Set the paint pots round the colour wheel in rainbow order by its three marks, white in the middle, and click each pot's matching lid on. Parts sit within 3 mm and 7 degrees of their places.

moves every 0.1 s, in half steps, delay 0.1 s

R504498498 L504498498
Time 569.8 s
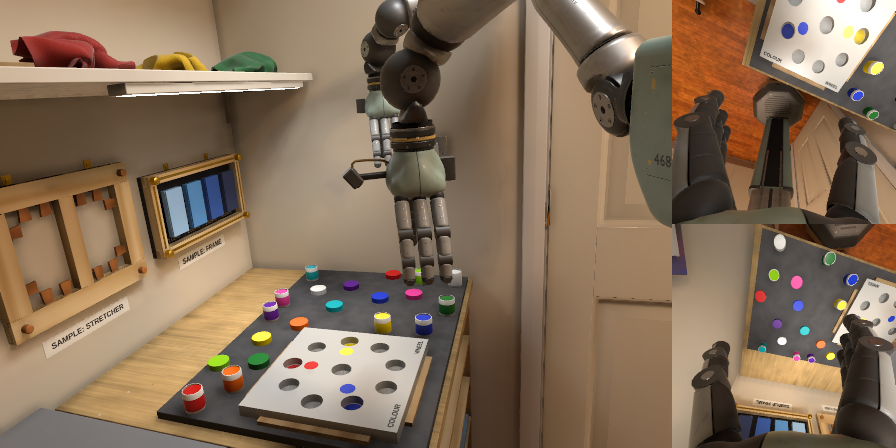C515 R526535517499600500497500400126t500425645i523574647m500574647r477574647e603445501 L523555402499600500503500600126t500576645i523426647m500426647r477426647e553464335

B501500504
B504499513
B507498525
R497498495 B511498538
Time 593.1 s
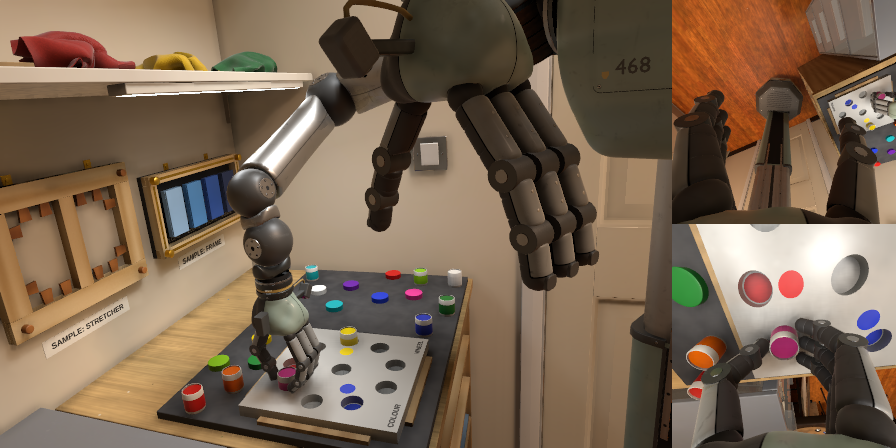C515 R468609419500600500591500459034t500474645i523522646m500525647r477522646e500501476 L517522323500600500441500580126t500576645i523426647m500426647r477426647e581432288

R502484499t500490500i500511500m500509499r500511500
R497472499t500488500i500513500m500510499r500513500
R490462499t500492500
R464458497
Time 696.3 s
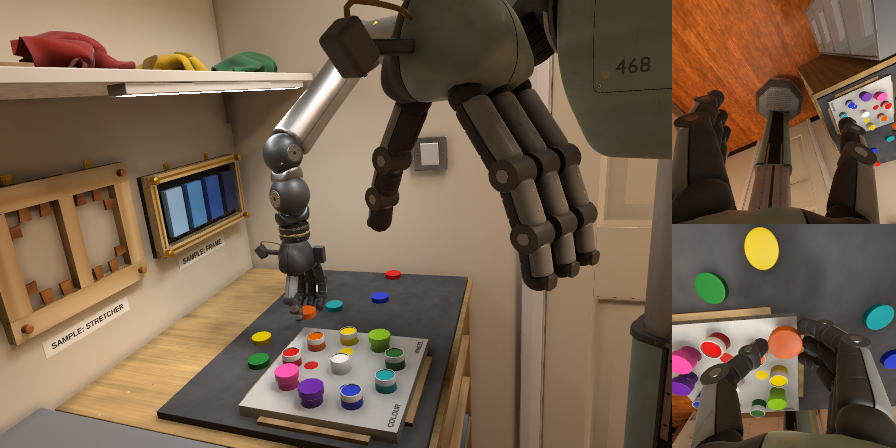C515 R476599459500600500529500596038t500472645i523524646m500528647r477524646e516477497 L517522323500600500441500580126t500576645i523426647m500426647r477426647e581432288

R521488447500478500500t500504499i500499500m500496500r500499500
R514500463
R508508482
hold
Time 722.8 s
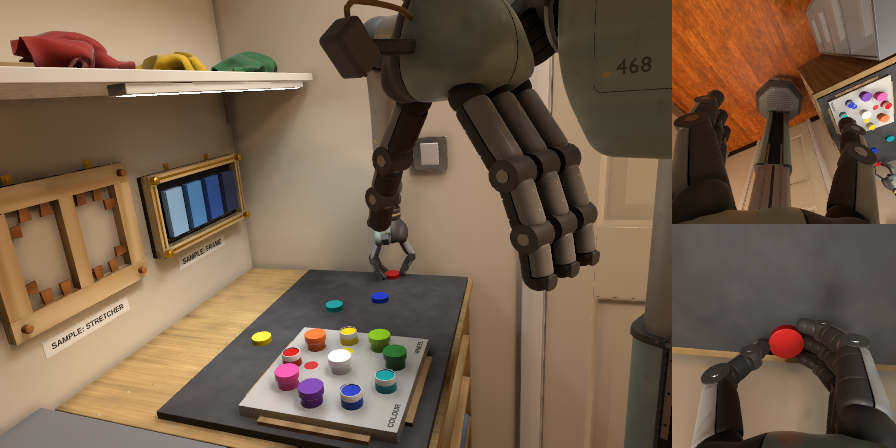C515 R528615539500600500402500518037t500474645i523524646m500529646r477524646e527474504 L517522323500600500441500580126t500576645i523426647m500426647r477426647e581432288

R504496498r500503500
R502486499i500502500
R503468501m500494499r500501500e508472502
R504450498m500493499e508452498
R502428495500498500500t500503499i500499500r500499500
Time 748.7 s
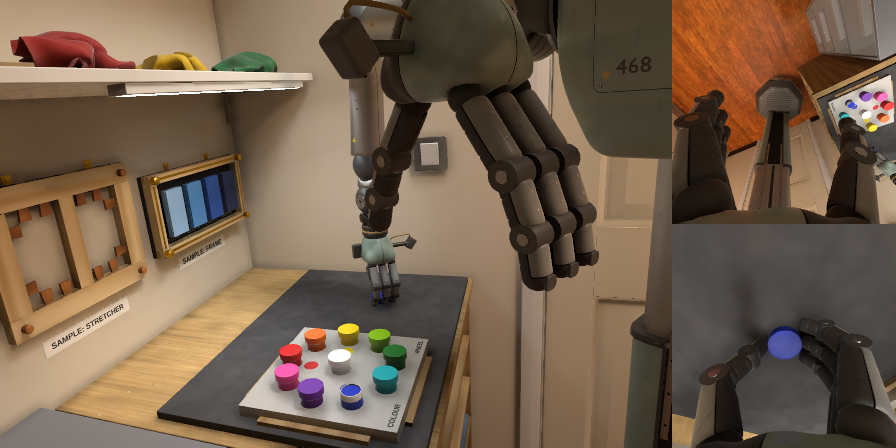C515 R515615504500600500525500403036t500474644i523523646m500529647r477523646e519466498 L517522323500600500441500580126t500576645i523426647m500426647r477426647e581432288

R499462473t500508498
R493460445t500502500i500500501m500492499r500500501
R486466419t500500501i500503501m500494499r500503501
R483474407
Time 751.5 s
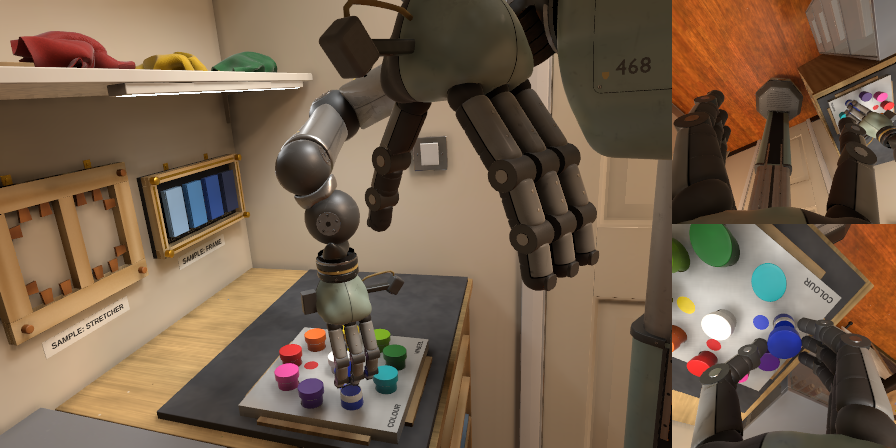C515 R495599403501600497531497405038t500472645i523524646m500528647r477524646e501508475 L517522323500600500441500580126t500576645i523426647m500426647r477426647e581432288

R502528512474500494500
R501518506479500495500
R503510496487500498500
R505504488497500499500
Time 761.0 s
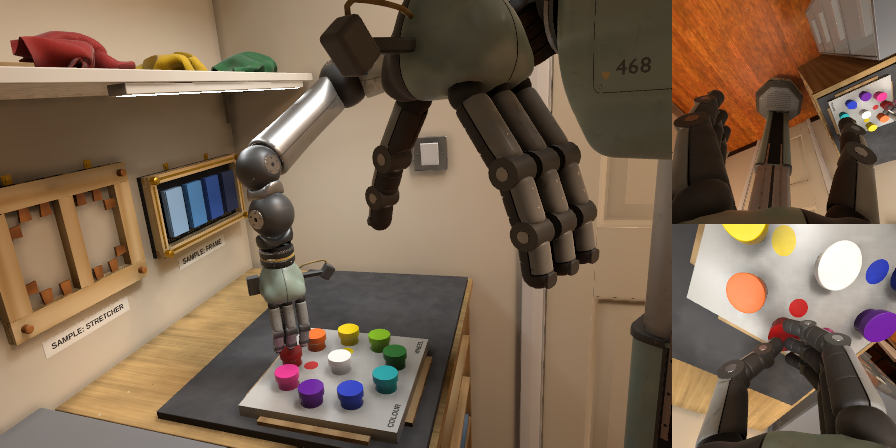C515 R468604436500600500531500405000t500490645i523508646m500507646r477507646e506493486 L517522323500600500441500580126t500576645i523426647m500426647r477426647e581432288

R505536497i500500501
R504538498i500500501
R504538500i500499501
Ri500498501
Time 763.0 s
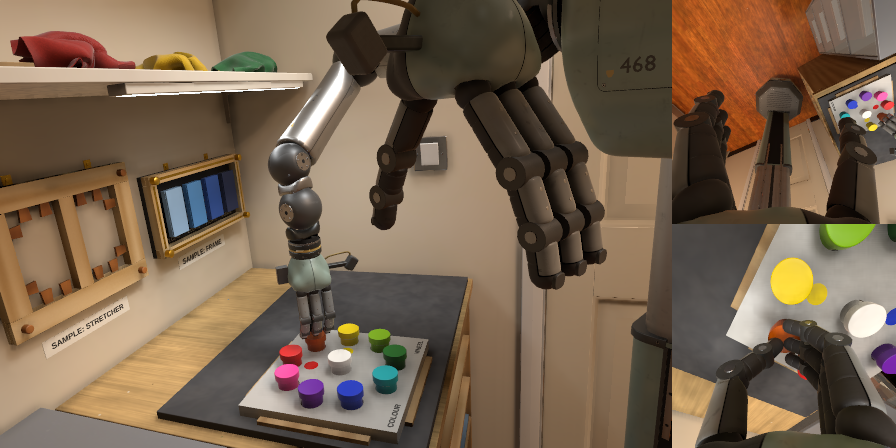C515 R479604448499600501530501405000t500490644i523508646m500507646r477507646e513484494 L518522322499600500440500580126t500576645i523426647m500426647r477426647e581432288

Ri500497501
hold
R503530501
R503500501
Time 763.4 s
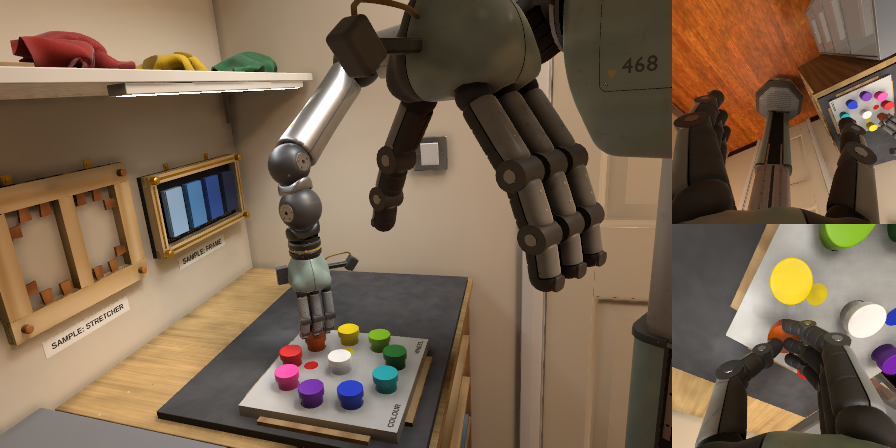C515 R479604448499600501530501405000t500489644i523507646m500507646r477506646e513484494 L517522323499600500441500580126t500576645i523426647m500426647r477426647e581432289

R505470502i500501501
R510460501i500503500
R522466502i500503500
R545484503i500501500
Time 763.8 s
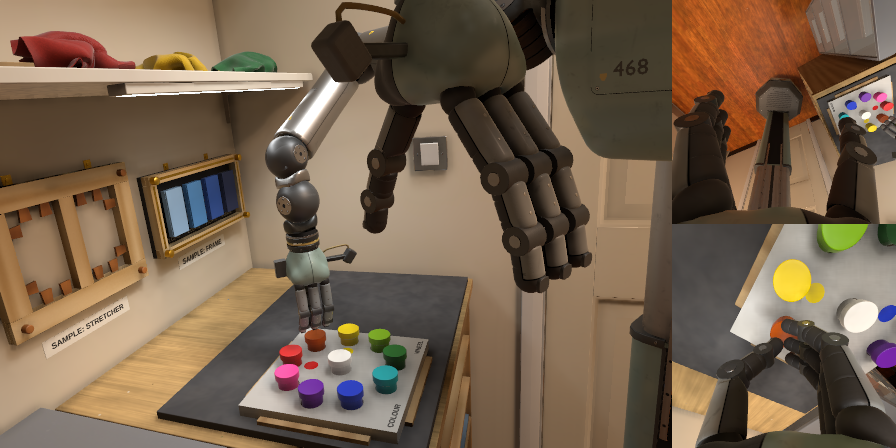C515 R480599449500600500531500405000t500490645i523508647m500507646r477507646e515480496 L516522323500600500441500580126t500576645i523426647m500426647r477426647e581432288

R562498505
R567514507
R558528507
R535536506
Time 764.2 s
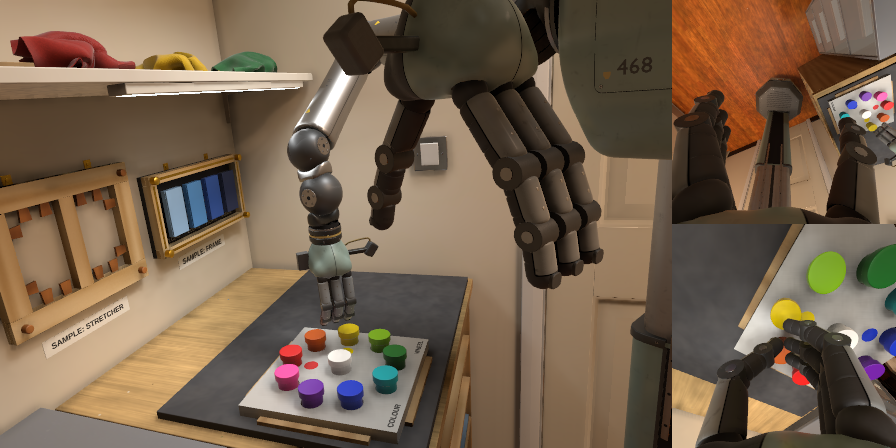C515 R493600450500600500531500405000t500490645i523508647m500507646r477507646e518476498 L517522323500600500440500580126t500576645i523426647m500426647r477426647e581432288

R512536500
R504530500
R504534500
R503536501499500498500i500500501
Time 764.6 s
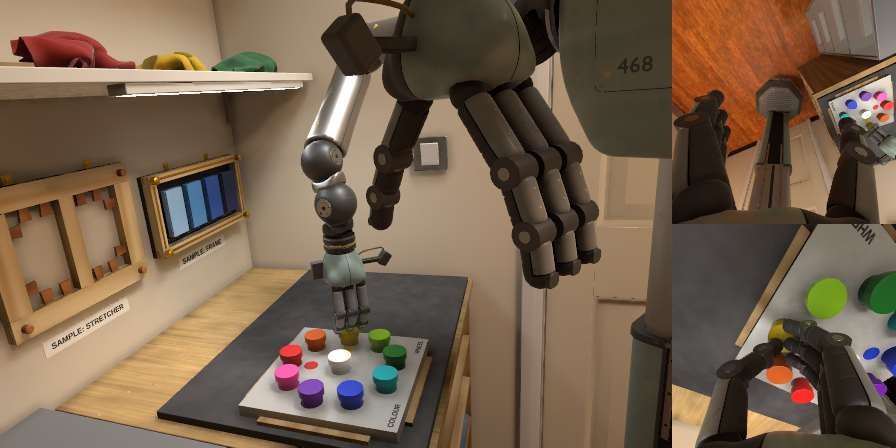C515 R495604450499600501531501405000t500490644i523508646m500507646r477507646e517478497 L517522323499600500441500580126t500576645i523426647m500426647r477426647e581432288

Ri500499501
Ri500498501
Ri500497501
R504530503
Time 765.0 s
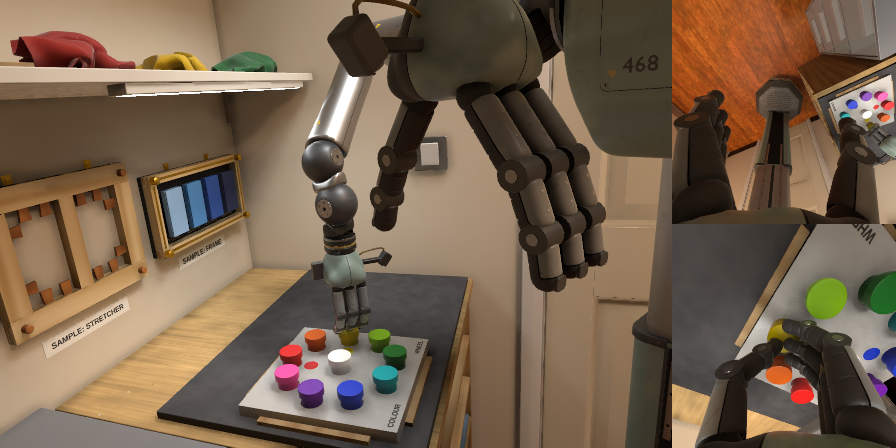C515 R495604450499600501531501405000t500489644i523507646m500507646r477507646e517478497 L517522323499600500441500580126t500576645i523426647m500426647r477426647e581432289

R504500503
R504470503i500502502
R508458498e515480510
R520464491i500503500e515486510
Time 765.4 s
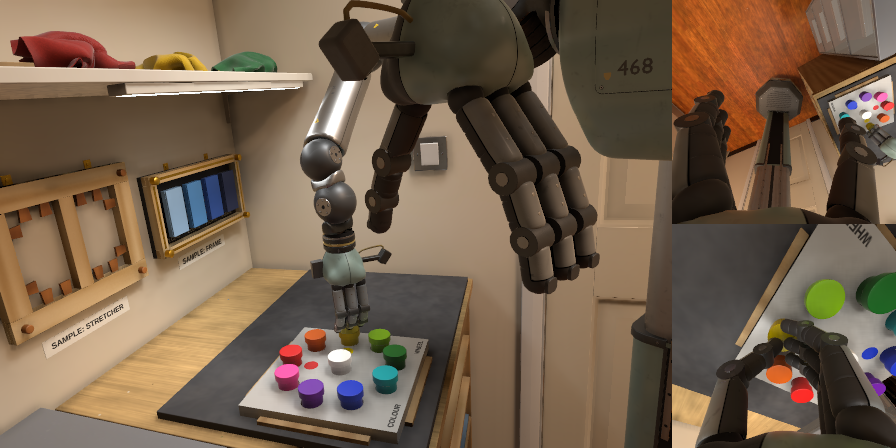C515 R495601450500600500531500405000t500490645i523507647m500507646r477507646e519475499 L516522323500600500441500580126t500576645i523426647m500426647r477426647e581432289

R540484478i500501499
R557500471i500500499
R559516466
R552528470
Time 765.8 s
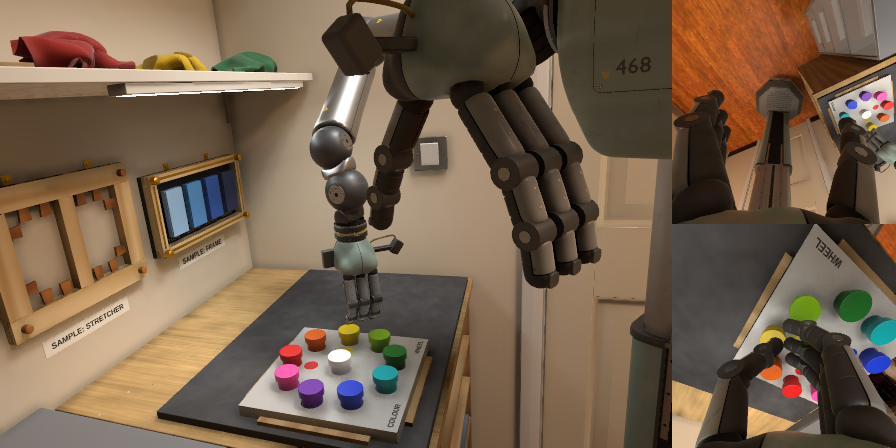C515 R504598445500600500531500405000t500490645i523508646m500507646r477507647e518477498 L517522323499600500441500580126t500576645i523426647m500426647r477426647e581432288

R530534484
R513536495
R504530500
R503532501
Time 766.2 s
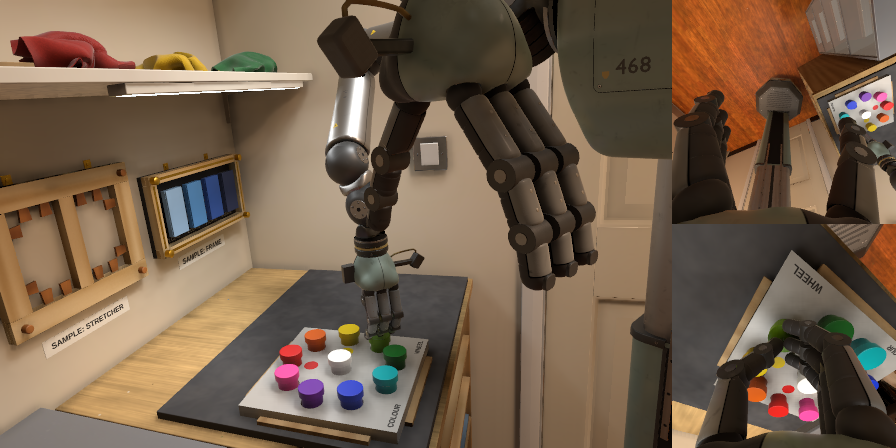C515 R509604442499600500531500405000t500490644i523508646m500507646r477507646e516480497 L517522323500600500441500580126t500576645i523426647m500426647r477426647e581432288

R503534501i500500501
Ri500499501
Ri500498501
R496502502500500500500i500497501
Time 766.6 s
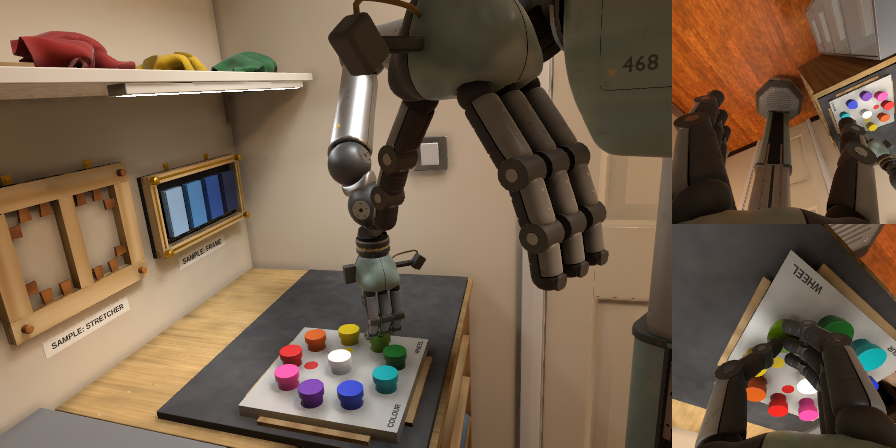C515 R509604442499600501531501405000t500489644i523507645m500507645r477506646e516481497 L517522323499600500441500580126t500576645i523426647m500426647r477426647e581432288

hold
Ri500502500
Ri500505501
hold
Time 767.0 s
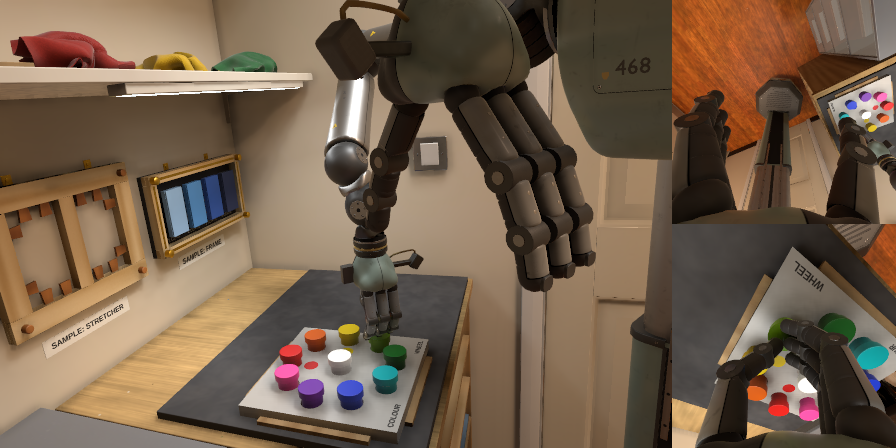C515 R509604442499600501531501405000t500491644i523506646m500508646r477507647e516481497 L516522323500600500441500580126t500576645i523426647m500426647r477426647e581432288

R503494501i500506501
R503476501497500499500i500506502
R500466500i500501501
R503478501i500498500
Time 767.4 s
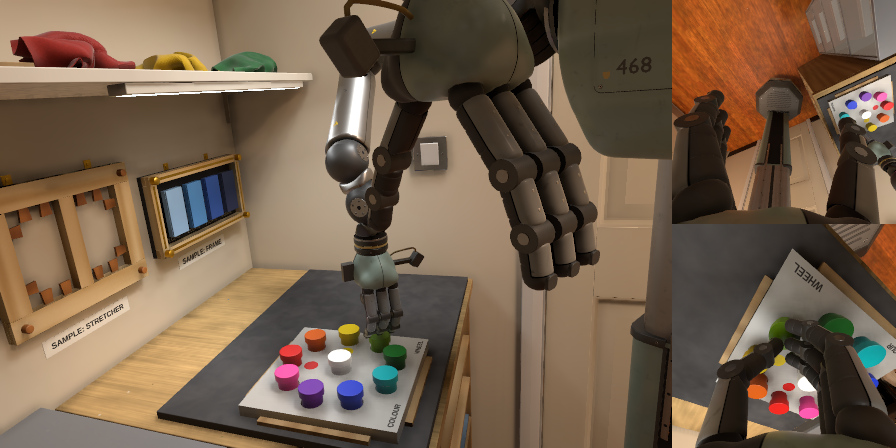C515 R508601442499600500530500405000t500490645i523512647m500508646r477507647e518478498 L516522323500600500441500580126t500576645i523426647m500426647r477426647e581432288

Ri500496499
hold
R502498499
R506498485499500498500
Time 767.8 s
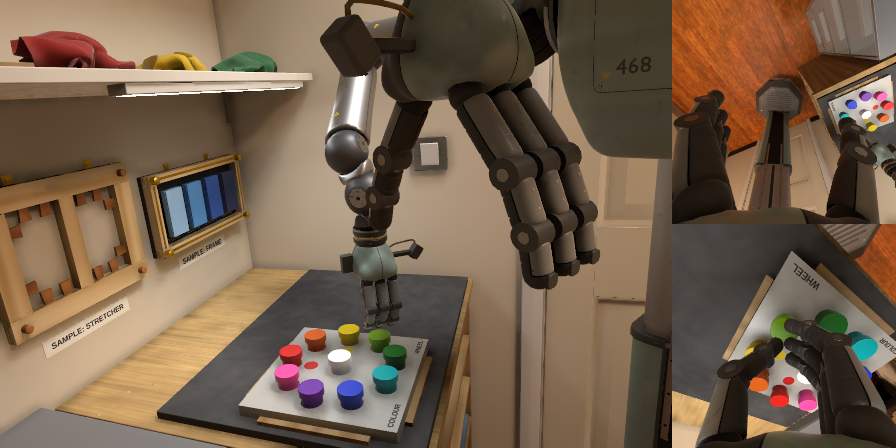C515 R509599442499600500531500405000t500490645i523509647m500508646r477507647e518477498 L517522323500600500441500580126t500576645i523426647m500426647r477426647e581432288

R518498458
R527502437502500499500
R530512429
R523524442
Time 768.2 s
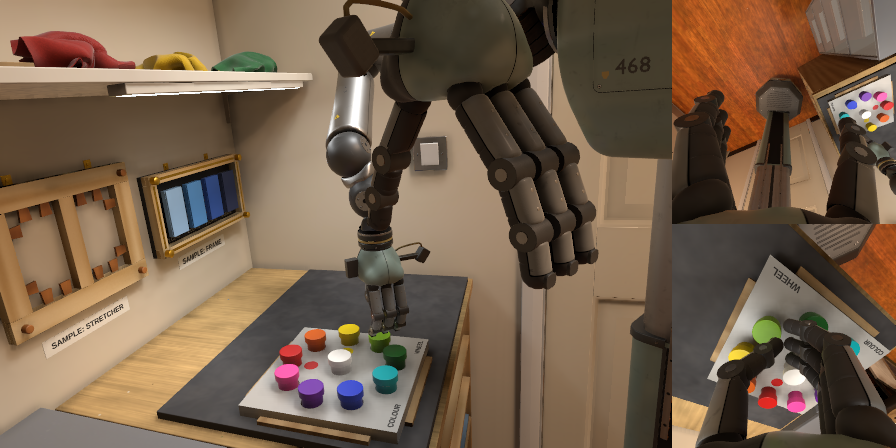C515 R513600433500600500531500405000t500490645i523509647m500508646r477507647e512487493 L517522323500600500441500580126t500576645i523426647m500426647r477426647e581432288

R513532470
R506534494
R504528503
R504532503
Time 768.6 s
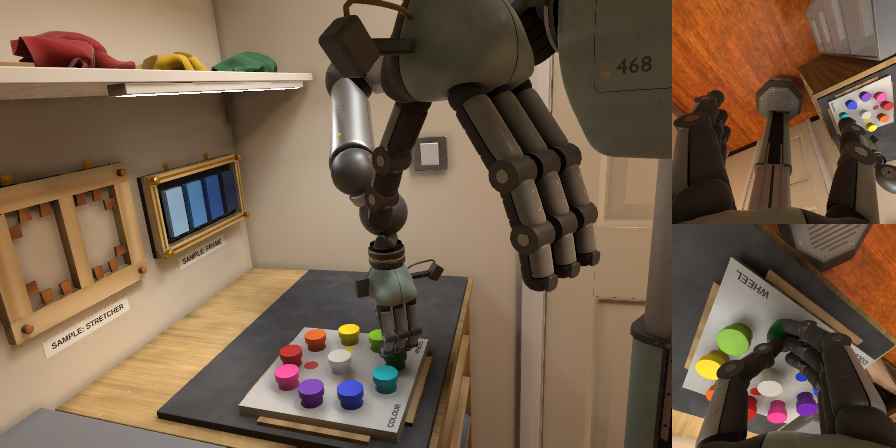C515 R515604427500600500530500405000t500490644i523508646m500508646r477507647e509493490 L517522323499600500441500580126t500576645i523426647m500426647r477426647e581432288

hold
hold
hold
hold
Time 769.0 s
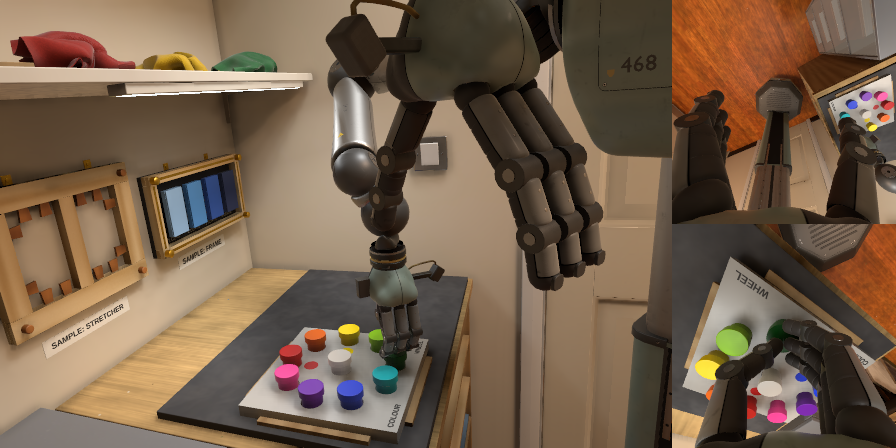C515 R515604426500600501531501405000t500490644i523508646m500507645r477507647e509493490 L517522323500600500441500580126t500576645i523426647m500426647r477426647e581432288

R502496504
R504468503
R500458496
R498468483
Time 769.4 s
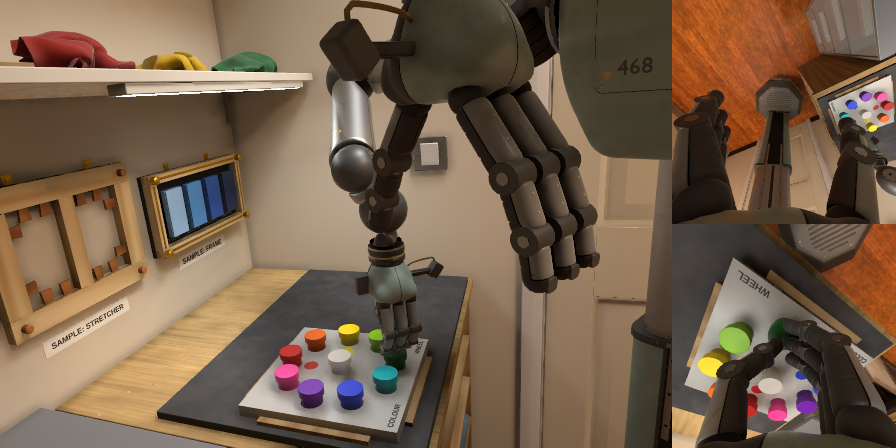C515 R514600427501600500530500405000t500490645i523508647m500508646r477507647e510491491 L516522323500600500441500580126t500576645i523426647m500426647r477426647e581432289

R492486461
R485500442
R476516435
R478528443
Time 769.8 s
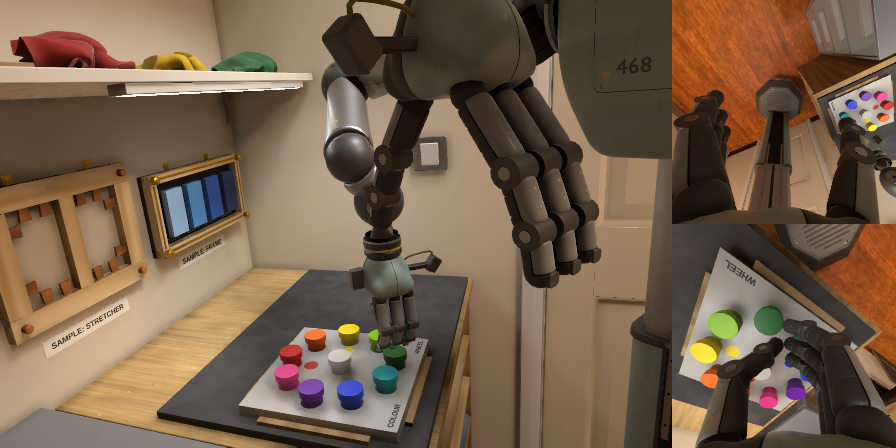C515 R511599417500600500530500405000t500490645i523508647m500508646r477507647e504499483 L517522323500600500440500580126t500576645i523426647m500426647r477426647e581432288

R489532467e484530466
R500532491e493514483
R504528500
R505532502
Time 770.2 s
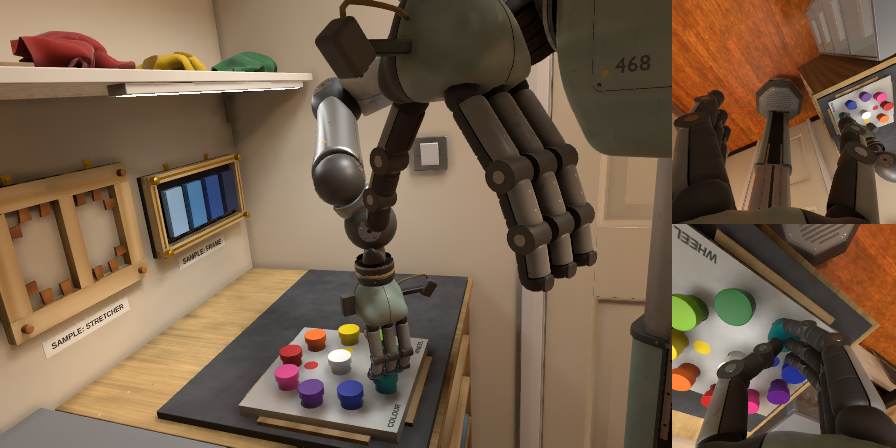C515 R509604411500600500530500405000t500490644i523508646m500508646r477507646e502503478 L517522323500600500441500580126t500576645i523426647m500426647r477426647e581432288

R504532503
hold
hold
hold
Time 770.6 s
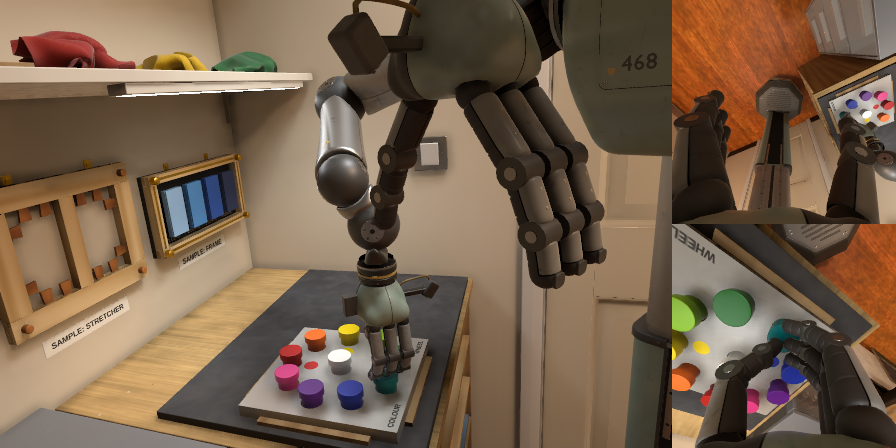C515 R509604411500600500530500405000t500489644i523507646m500507646r477507646e502503478 L517522323499600500441500580126t500576645i523426647m500426647r477426647e581432288

R504498503
R502468504
R497460506
R491470516
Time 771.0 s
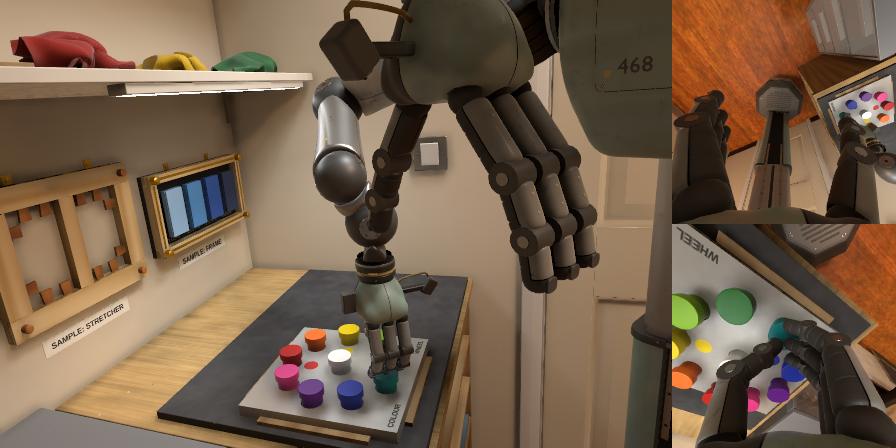C515 R508600411501600500530500405000t500490645i523508647m500508646r477508647e502501479 L516522323500600500441500580126t500576645i523426647m500426647r477426647e581432288

R465486537
R438500557
R426514565
R432526560
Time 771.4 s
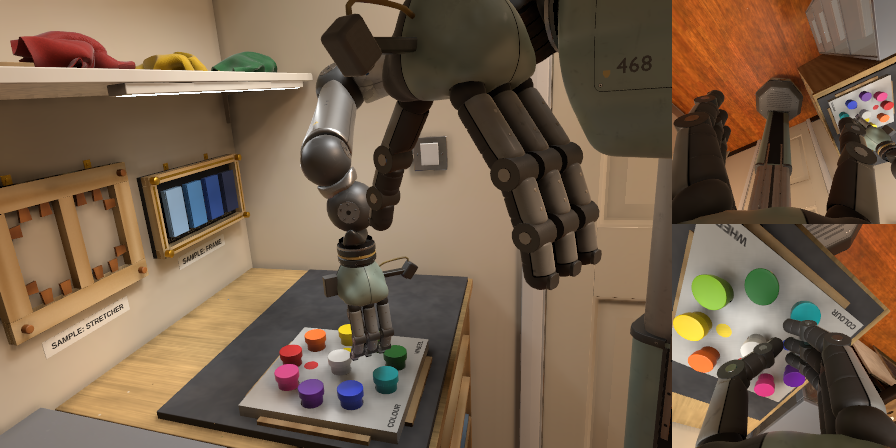C515 R498599421500600500530500405000t500490645i523508647m500508646r477508647e506493487 L517522323500600500440500580126t500576645i523426647m500426647r477426647e581432288

R460534535
R488536511
R505530497
R505534497
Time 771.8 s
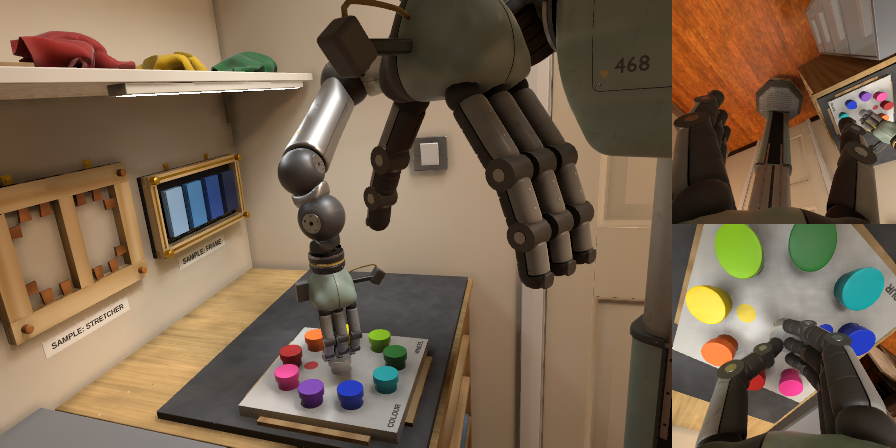C515 R490604427500600500531500405000t500490644i523508646m500507646r477507646e507493487 L517522323500600500441500580126t500576645i523426647m500426647r477426647e581432288

R504536498
R503536501
hold
hold
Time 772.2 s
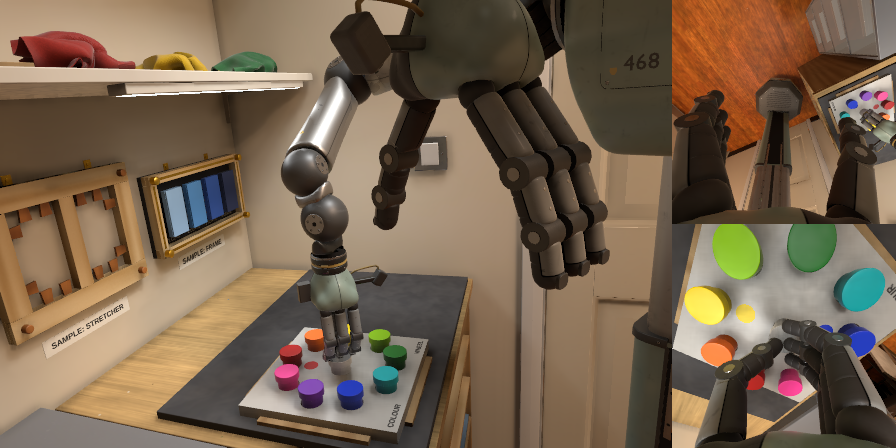C515 R490604427500600501531501405000t500489644i523507645m500507645r477507646e507493487 L518522323499600500441500580126t500576645i523426647m500426647r477426647e581432288

R503510501
R503482501i500500501
R504452503t500499500i500500499m500500499r500500499
R508428507t500495500i500504500m500504500r500505500
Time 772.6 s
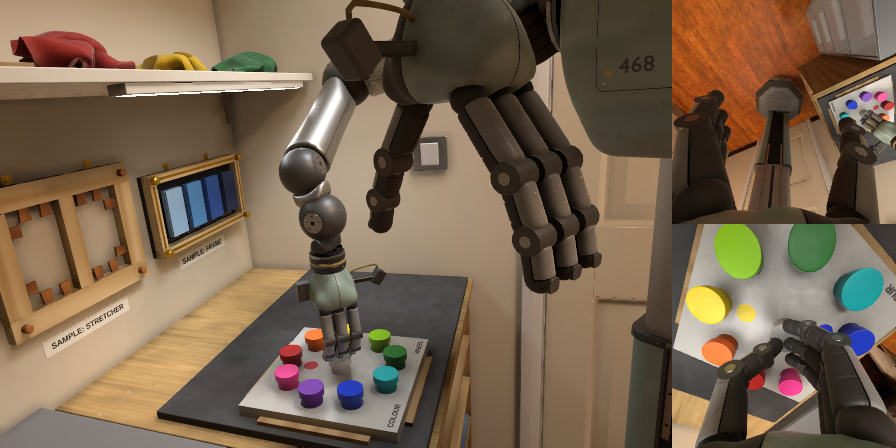C515 R490602427501600500531500405000t500490645i523508646m500508646r477507646e508491489 L516523323500600500440500580126t500576645i523426647m500426647r477426647e581432288

R518420529t500491500i500508500m500509500r500509500
R523422551t500488501i500512501m500512501r500512501
R526438573t500487501i500513501m500513501r500513501
R524460582t500487500i500513500m500513500r500513500e566430546
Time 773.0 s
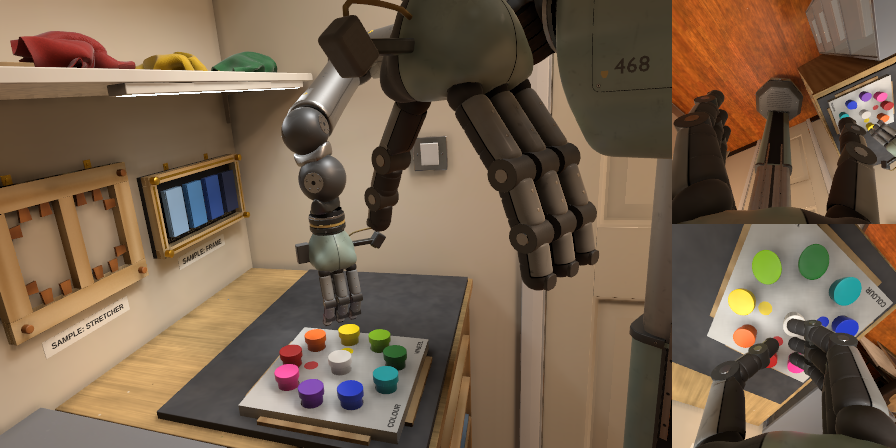C515 R493585435500600500531500405017t500481645i523516646m500517646r477516646e517476497 L517522323500600500441500580126t500576645i523426647m500426647r477426647e581432288

R522472582t500487500i500512500m500512500r500512500
R518480567t500487500i500512500m500512500r500512500
R515486549t500487500i500512500m500512500r500512500
R513492527t500491500
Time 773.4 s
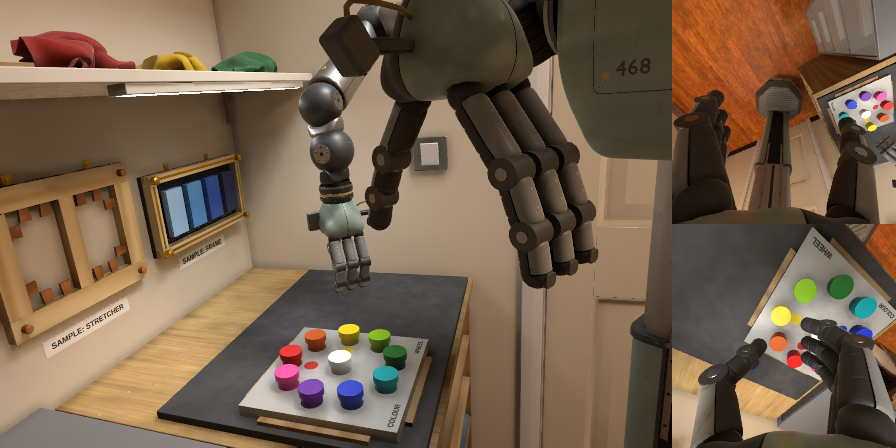C515 R497580452500600500530500405046t500467645i523531647m500531646r477531647e529464504 L517522323500600500441500580126t500576645i523426647m500426647r477426647e581432288

R508496511t500495500
hold
hold
hold
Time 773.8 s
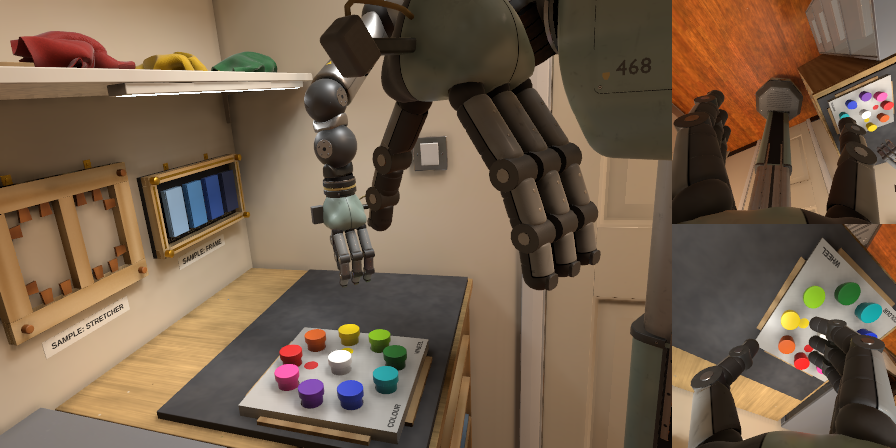C515 R498579454500600500531500405059t500461645i523537647m500537646r477537646e531463504 L517522323500600500441500580126t500576645i523426647m500426647r477426647e581432288

hold
hold
hold
hold
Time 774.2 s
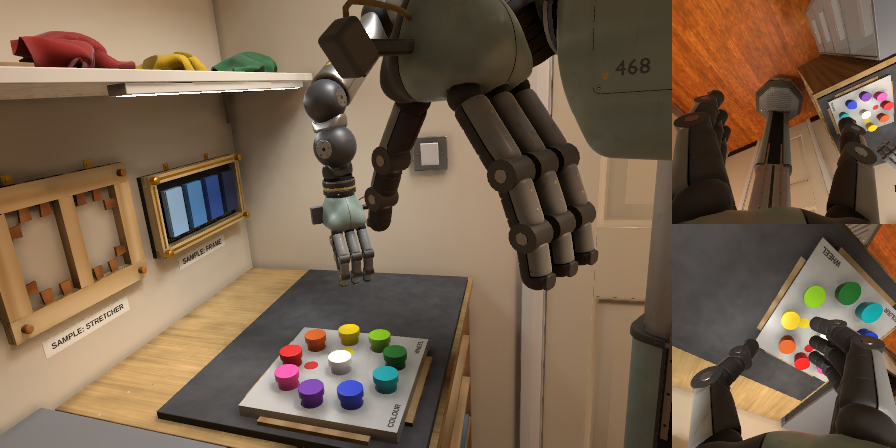C515 R498579455500600500531500405059t500461645i523537646m500538646r477537646e531463504 L517522323500600500441500580126t500576645i523426647m500426647r477426647e581432288

R502498499
hold
hold
hold
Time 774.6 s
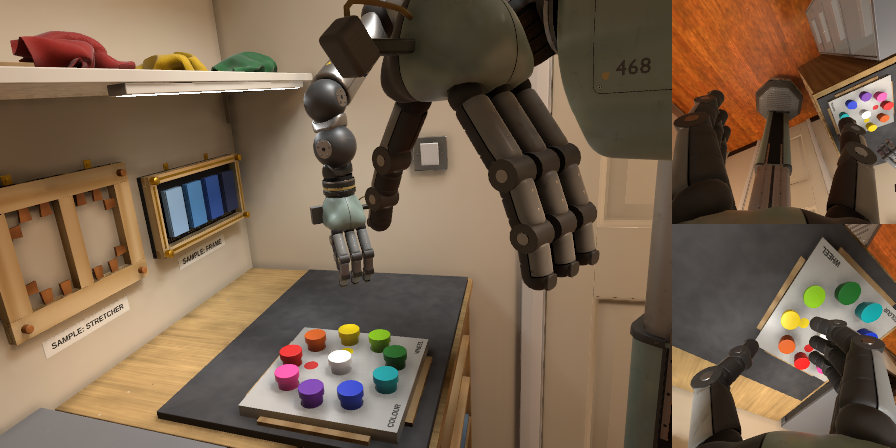C515 R498579454500600500531500405059t500461645i523537646m500538646r477537646e531463504 L517522323500600500441500580126t500576645i523426647m500426647r477426647e581432288

hold
hold
hold
hold
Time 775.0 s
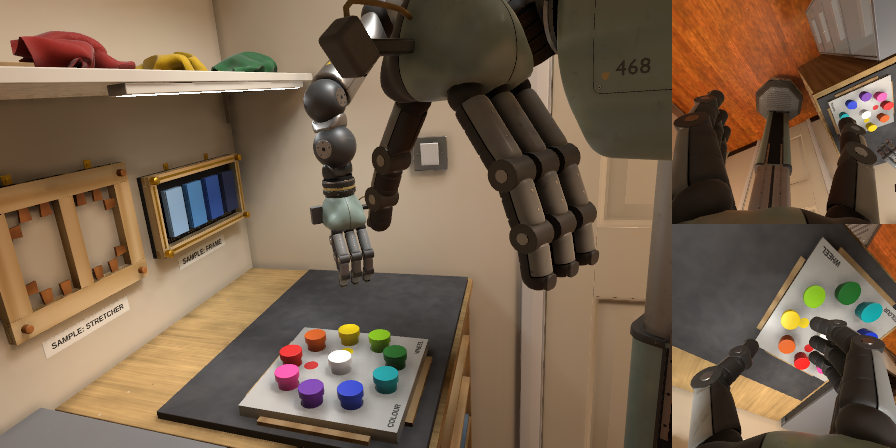C515 R498579454500600500531500405059t500461645i523537646m500538646r477537646e531463504 L517522323500600500441500580126t500576645i523426647m500426647r477426647e581432288

done
